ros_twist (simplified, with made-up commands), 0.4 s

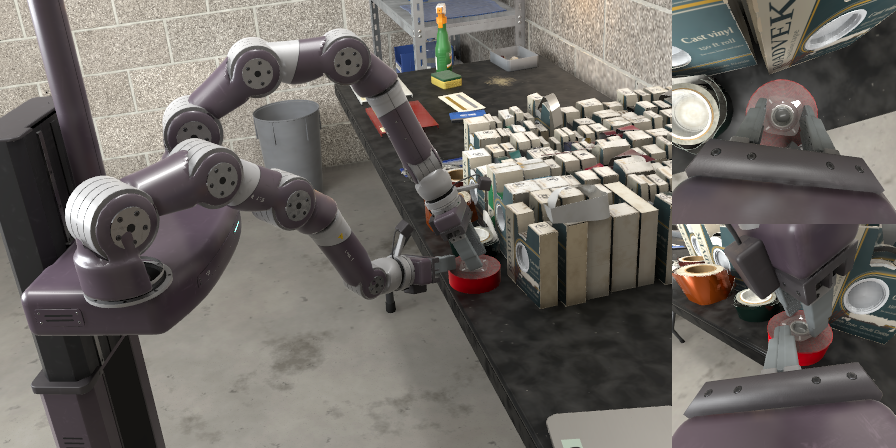R 501 312 891, 66 71 -25, 75 -62 23, 0. L 556 326 897, 43 -5 -90, -13 -99 0, 48. Camera 585 -1195 1708, -18 89 -42, 98 15 -11

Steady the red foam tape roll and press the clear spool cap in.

right_twist: {linear: {x: 0.000, y: 0.000, z: 0.000}, angular: {x: 0.00, y: 0.00, z: 0.00}}
right_gripper: {position: 0.000}
left_twist: {linear: {x: 0.002, y: 0.000, z: 0.009}, angular: {x: 0.00, y: 0.00, z: 0.00}}
left_gripper: {position: 0.028}
